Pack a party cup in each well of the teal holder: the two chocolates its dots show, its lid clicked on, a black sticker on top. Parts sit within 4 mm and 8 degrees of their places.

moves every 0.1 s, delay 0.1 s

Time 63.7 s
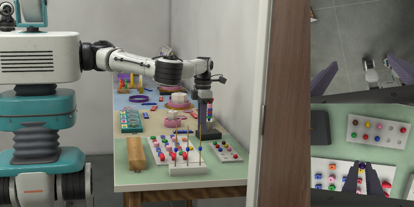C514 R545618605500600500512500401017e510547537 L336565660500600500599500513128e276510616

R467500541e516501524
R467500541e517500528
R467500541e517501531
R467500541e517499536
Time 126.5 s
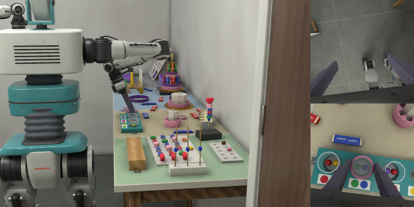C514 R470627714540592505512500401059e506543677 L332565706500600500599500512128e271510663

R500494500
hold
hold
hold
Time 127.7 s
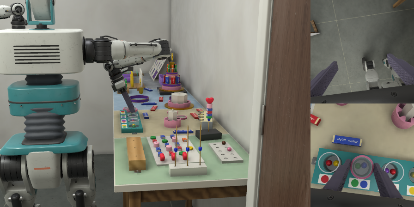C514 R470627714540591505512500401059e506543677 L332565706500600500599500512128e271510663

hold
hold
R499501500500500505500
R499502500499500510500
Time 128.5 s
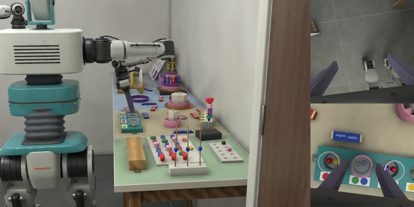C514 R469627714521598503511500401070e512542667 L332565706500600500599500512128e271510663

R499501500498500513500
R499501500499500510500
hold
R500500500500500502500
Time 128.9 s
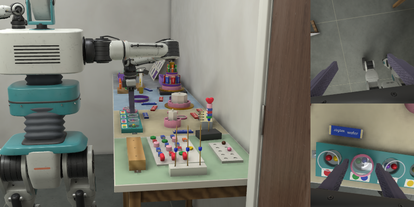C514 R469628714501600500511500401070e516542660 L332565706500600500599500512128e271510663

hold
hold
R500500499500500499500
R501500499500500499484
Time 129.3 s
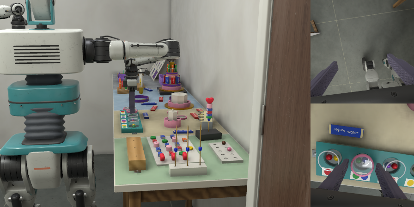C514 R469628714500600500511500401070e516542659 L332565706500600500599500512128e271510663

hold
hold
hold
hold
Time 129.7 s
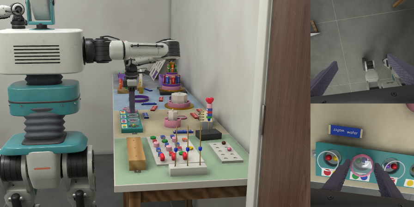C514 R469628714500600500511500401059e516542659 L332565706500600500599500512128e271510663

hold
R500500500500499500493
R500500500500499500504
R500500500500500500500
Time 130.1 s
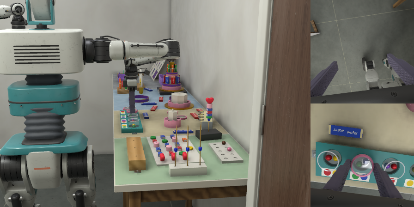C514 R469628714500600500512500401059e516542659 L332565706500600500599500512128e271510663

hold
hold
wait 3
R500500500500508500500
R500500500500515500500
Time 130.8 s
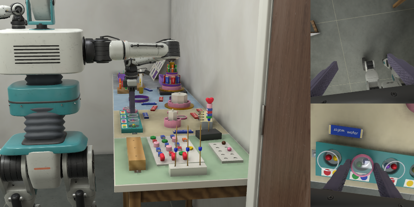C514 R469628714500600500507500400059e516542659 L332565706500600500599500512128e271510663

R500500500500518500500
R500500500500517500500
R499499500500510499500
R499497500501504499500
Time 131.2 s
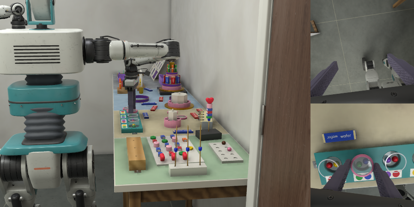C514 R469628714501600500486500401059e516542659 L332565706500600500599500512128e271510663

R500497500501501499500
hold
R500502500
R500503500499499501511
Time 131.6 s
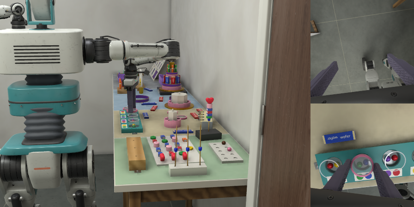C514 R469627714502600501484501401059e516542659 L332565706500600500599500512128e271510663

R500503500
R500501500500500501500
hold
hold
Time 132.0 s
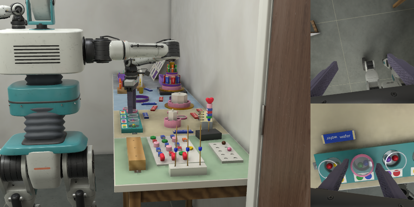C514 R469628714500600500484500401070e516542659 L332565706500600500599500512128e271510663

hold
hold
R500499500500500500484
hold
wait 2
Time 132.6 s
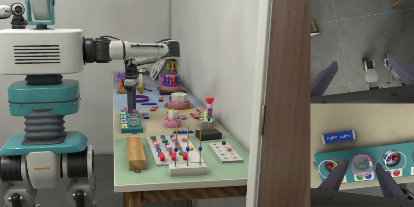C514 R469628714500600500485500401069e516542659 L332565706500600500599500512128e271510663

hold
hold
hold
R500500500500500500493
R500500500500500500504
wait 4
R500500500500508500500
R500500500500515500500
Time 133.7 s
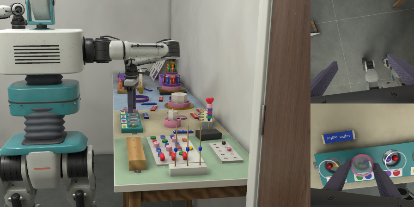C514 R469628714500600500485500401059e516542659 L332565706500600500599500512128e271510663

R500500500500517500500
R500500500500516501500
R500499500500511501500
R501498500500504501500
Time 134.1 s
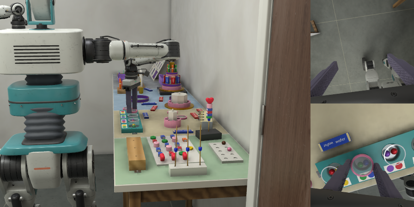C514 R469628714500600500462500408059e517542658 L332565706500600500599500512128e271510663

hold
hold
R499501500
R499503500500500499511
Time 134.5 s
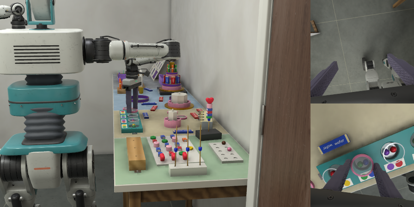C514 R469627714499600500459500409059e517542658 L332565706500600500599500512128e271510663

hold
hold
hold
hold
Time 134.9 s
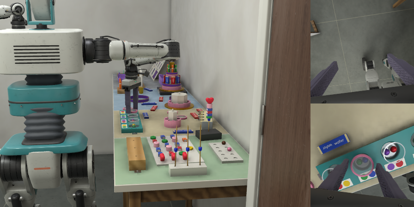C514 R469628714500600500459500409070e516542658 L332565706500600500599500512128e271510663

hold
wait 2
R500499500500500500484
hold
hold
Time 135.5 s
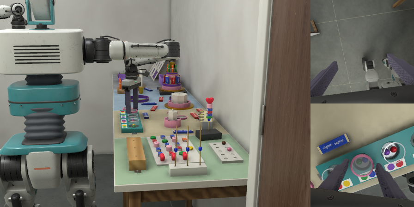C514 R469628714500600500459500409070e517542658 L332565706500600500599500512128e271510663

hold
hold
hold
R500500500500500500493
R500500500500500500504
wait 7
R500499500500500499500
R500498500500500498500e499496504
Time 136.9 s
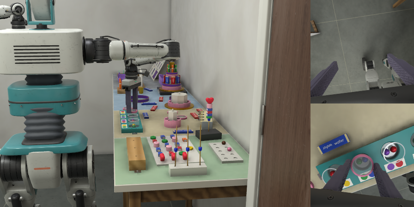C514 R469628714500600500459500409059e517542658 L332565706500600500599500512128e271510663

hold
hold
R500502499500500501500
R500503499500500501511
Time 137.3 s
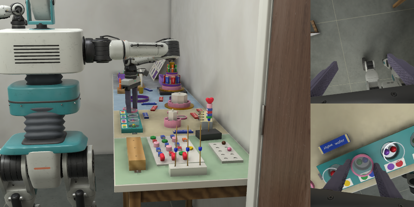C514 R469627714501600500459501409059e516541659 L332565706500600500599500512128e271509663

R500502500500500501500
hold
hold
hold
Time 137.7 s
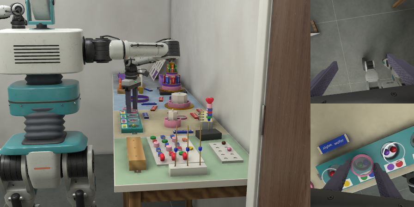C514 R469628714500600500459500409067e516541659 L332565706500600500599500512128e271509663

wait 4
R500499499500500500484
hold
hold
hold
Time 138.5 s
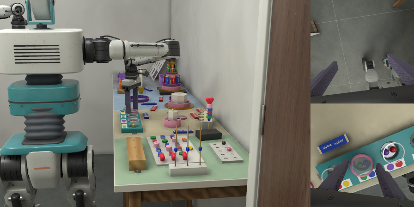C514 R469628714500600500459500409070e516541659 L332565706500600500599500512128e271509663

hold
hold
hold
R500500500500500500493
R500500500500500500504
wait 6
R500499500500500501500
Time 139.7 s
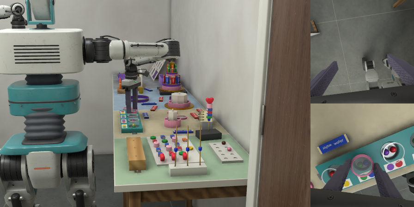C514 R469628714500600500459500409059e516541659 L332565706500600500599500512128e271509663

R501498500
hold
hold
R499501500
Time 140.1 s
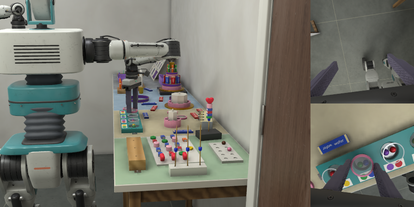C514 R469627714499600500459500409059e517541658 L332565706500600500599500512128e271509663

R499502500500500499511
R500502500
R500501500
hold
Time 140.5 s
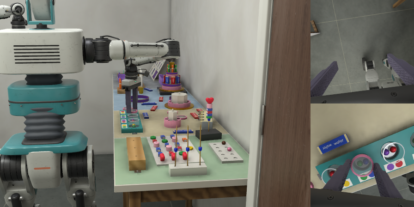C514 R469628714500600500459500409059e516541659 L332565706500600500599500512128e271509663

hold
hold
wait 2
R500491500
R500483502500499500503
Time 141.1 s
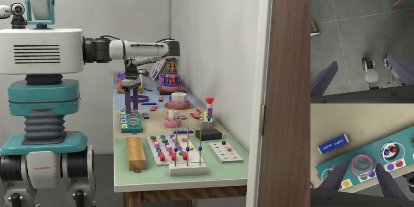C514 R469627714500600500459500409070e517541658 L332565706500600500599500512128e271509663

R497480514500496500500
R495483528500492500506
R492489541499488500500
R491495549499485500500
